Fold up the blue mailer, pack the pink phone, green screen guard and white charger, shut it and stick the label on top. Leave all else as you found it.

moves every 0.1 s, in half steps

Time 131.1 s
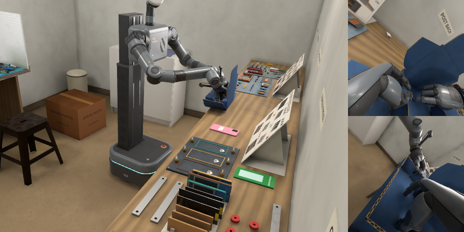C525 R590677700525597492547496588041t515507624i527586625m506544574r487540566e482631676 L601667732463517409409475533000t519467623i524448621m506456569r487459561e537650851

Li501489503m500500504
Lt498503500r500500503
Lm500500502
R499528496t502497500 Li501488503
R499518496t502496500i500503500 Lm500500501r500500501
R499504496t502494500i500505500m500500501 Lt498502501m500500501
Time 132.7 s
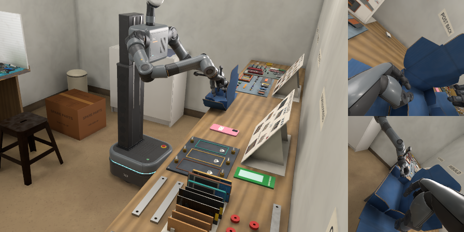C525 R579652682525597500552487584040t517507624i527583625m506544575r487541567e471624666 L602667732463517409409475532001t519469623i524446622m506456573r487459566e537650850

R456490401518510497500t500502500
R456492405518510497500t500502500m500500499
R457498411518510497500t500506500i499491500r500500499 L504522501
R460510419521510493500t501516499i499482498m500500497r500500497e464500491
R469526438525508488500t500500499i500501500m500500501r500500499
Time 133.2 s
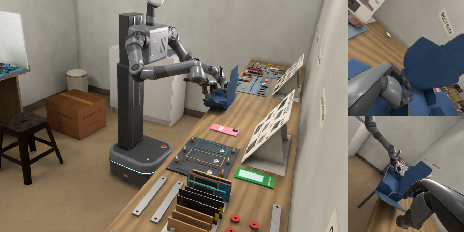C525 R565651657532593517559467573023t517518624i526571624m506544574r487540566e459624662 L602667732463517409409475532001t519469623i524447622m506456573r487459566e537650850

R475540455528508484500t500496500m500500501r500500501
R479550469530508482500
R482552472530510482500r500500501
R485554478530508482500
R490554487528506482500
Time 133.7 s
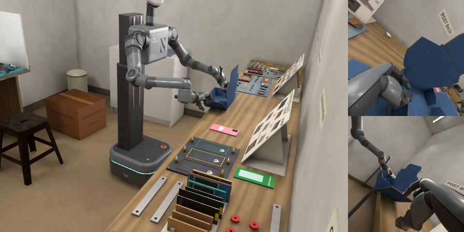C525 R560662650549579538556438556035t517511624i527582625m506544575r487540567e455633666 L602667732463517409409475532001t519469623i524447622m506456573r487459566e537650850

R501556508524504482500
R512554525518500485500
R511536521509500493500
R507514507
R504504499
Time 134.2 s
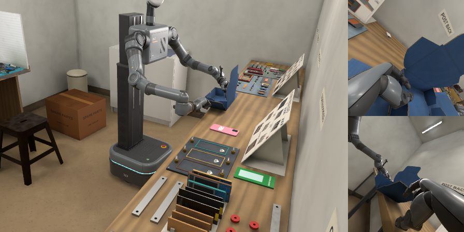C525 R561670654556569545550428548036t517511624i527582625m506544575r487540567e457639671 L602667732463517409409475532001t520468623i524446622m506456573r487459566e537650850

hold
hold
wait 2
R502502500
hold
R504504499
